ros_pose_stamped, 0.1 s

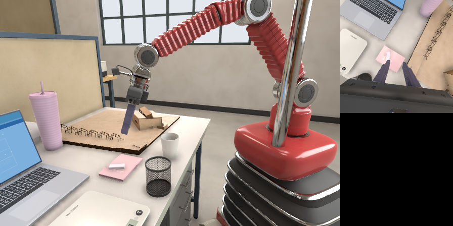R 175 695 913, 12 29 -95, 93 -37 0, 46. Camera -536 839 1207, 86 -39 -32, -42 -91 -1
pose: {position: {x: 0.1751, y: 0.6949, z: 0.9131}, orientation: {x: -0.818, y: -0.553, z: -0.132, w: 0.088}}
gripper: {position: 0.0461}

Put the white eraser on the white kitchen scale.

pose: {position: {x: 0.1645, y: 0.7099, z: 0.8920}, orientation: {x: -0.816, y: -0.557, z: -0.128, w: 0.086}}
